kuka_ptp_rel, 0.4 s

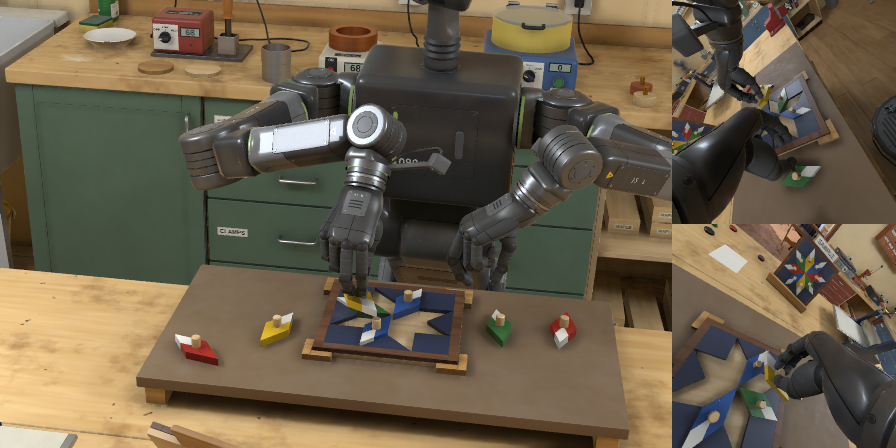R joints 96 21 -71 98 54 -101 75, 549 -44 985, 0 0 -100, 99 -13 0, 5, tips 15 37 124, 24 58 126, 6 57 126, -10 40 62, -21 39 56. L joints 97 47 -73 101 108 -73 -24, 479 126 986, 0 0 -100, -21 98 0, 25, tips 15 -27 125, 24 -67 126, 7 -67 125, -10 -40 66, -22 -40 59. Torso joints 211. Base. Camera 1901 190 1730, -89 -18 -43, -21 98 2

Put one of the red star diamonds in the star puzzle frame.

R: PTP_REL {A1 7.14, A2 -13.81, A3 -10.11, A4 -16.18, A5 4.11, A6 -1.94, A7 16.55}
R: GRIP(0.0)
R: SET_thumb({thumb_x -0.3, thumb_y -1.3, thumb_z 0.7})
R: SET_index({index_x 0.1, index_y -1.1, index_z -0.4})
R: SET_middle({middle_x 0.0, middle_y -1.2, middle_z -1.3})
R: SET_little({little_x -0.2, little_y 1.0, little_z -1.0})
L: PTP_REL {A1 -0.92, A2 10.51, A3 1.93, A4 -3.45, A5 5.12, A6 -5.26, A7 -11.42}
L: GRIP(25.3)
SET_torso({t1 -2.3})
